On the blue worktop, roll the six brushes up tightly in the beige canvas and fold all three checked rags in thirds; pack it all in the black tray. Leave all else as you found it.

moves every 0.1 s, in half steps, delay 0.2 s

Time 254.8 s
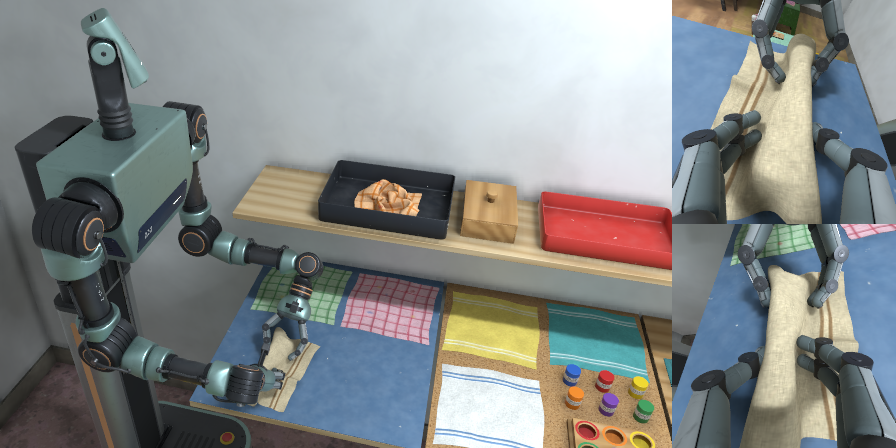C534 R458789509508568573596514477026t500477645i512521646m488521646e377740485 L467790528469567432405480524053t500536646i512466647m488466646e408739588

R490498506t500503499 L491502505500500496500t500506500i500494500m500486500
R490500506t500501500i500499500 L491502505498500497500t500504500i500496500
R490500506t500500501m500498500 L493502504t500505500i500494500m500486500
R489500504t500499500i500501500m500499500 L493502504501500497500t500504500m500487500
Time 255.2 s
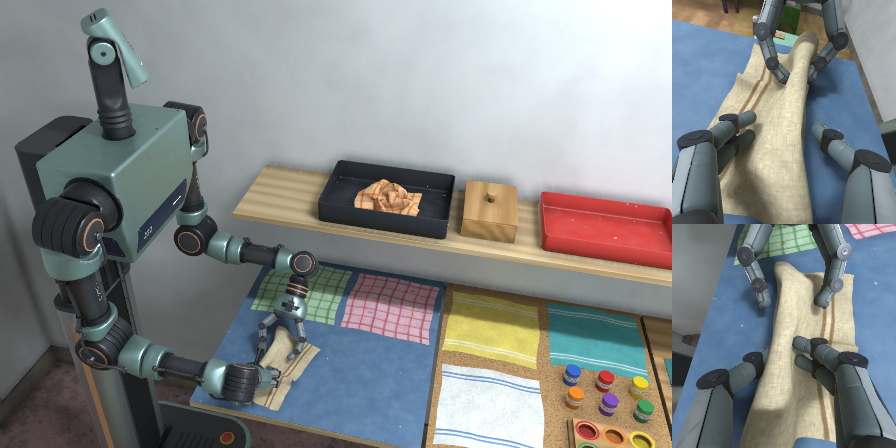C534 R456789510508568573596514477019t500482644i512516646m488519646e375740486 L465790529471567432404483524065t500541646i512460647m488458646e406740589

R489500504t500499500 Li500496500m500487500
R490500503i500501501m500499500 L497502502t500502500
R493498504
R497498502 Lm500494501
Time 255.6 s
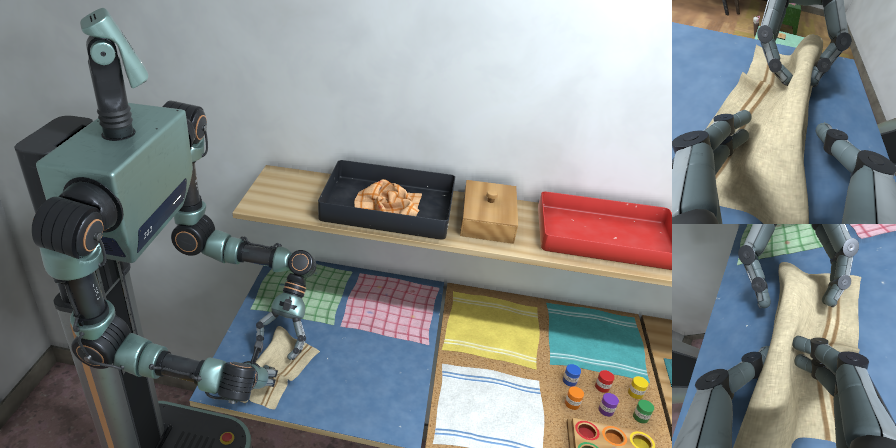C534 R454789510508568573596514477021t500480645i512517646m488519646e373739487 L464789530472567432404485524074t500545646i512456647m488451646e404740589

hold
Lm500496501
Lm500497500
Rt500500501
L497504499500500500500t500499500i500501500m500501500
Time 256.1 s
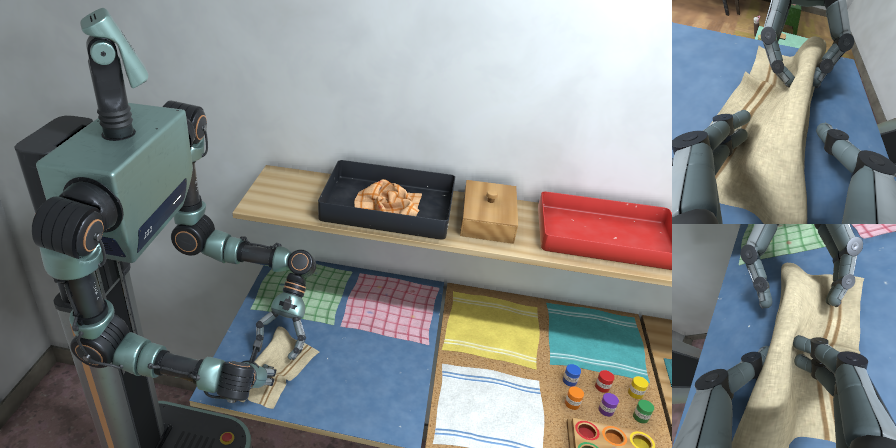C534 R454789511508568573596514477021t500480645i512518647m488519646e373739487 L464789530472568432404485524075t500545646i512456647m488451647e404740589

L496500500498500492500m500504500
L494496501496500486500t500497500i500502500m500502500
L496492500495500484500t500494499i500505499m500505500
L496494500496500486500
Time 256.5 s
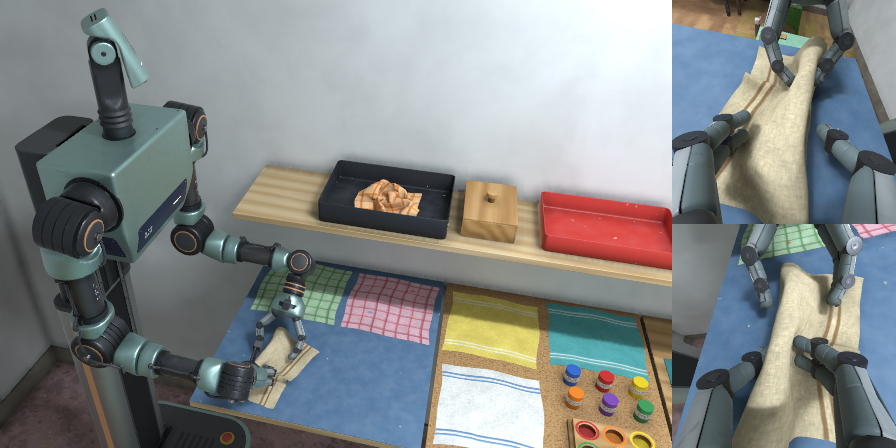C534 R454789511508568573596514477022t500479646i512518647m488519646e373739487 L464790530475568431404489524073t500545646i512456647m488453647e401740590

L497496502497500488500t500499500i500502500
L495496503498500489500t500498500i500502500m500502500
L494496501497500490500t500495500i500504500m500504500
L492498502496500493500t500495500i500505500m500505500
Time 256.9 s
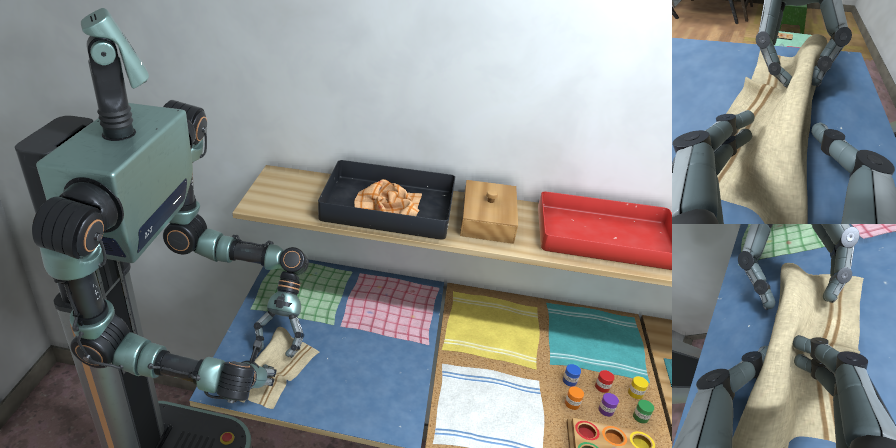C534 R454789511508568573596514477021t500480646i512518647m488519646e373739487 L464789530482569429403500524065t500541645i512460646m488457647e397739590

L491500505499500498500m500505500
L493502504501500502500t500497500i500505500m500505500
L495504503501500506500t500497500m500505500
L495502503503500510500t500495500i500505500m500505500
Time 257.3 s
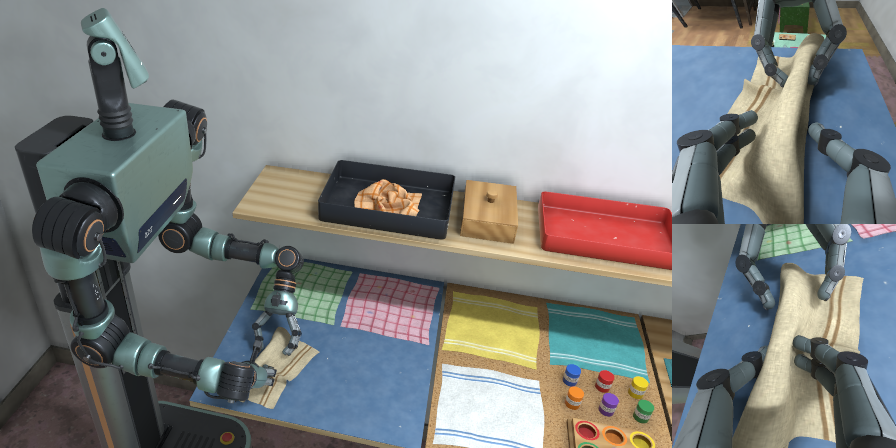C534 R454789511508568573596514477021t500480646i512518647m488519646e373739487 L462789530485568428403503524056t500536645i512464646m488461647e395739591

L495500503503500510500i500504500m500505500
L492500502502500508500t500495500i500505500m500505500
L492502502501500506500m500505500
L493502504t500496500i500505500m500505500
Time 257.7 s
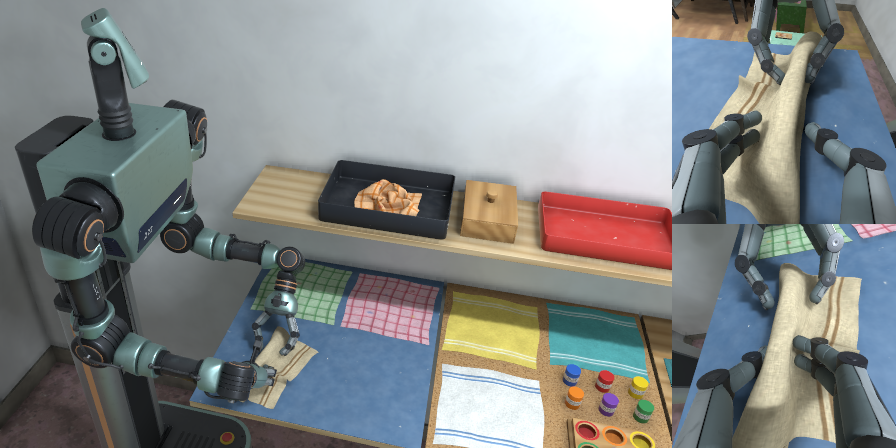C534 R454789511508568573596514477021t500480646i512518647m488519646e373739487 L462789531480568430403497524046t500531645i512469646m488467647e396739591

L495500503501500502500t500497500m500505500
L494498501500500504500t500495500i500505500m500505500
L494498501500500504500m500505500
L495498503502500503500t500496500i500504500m500505500
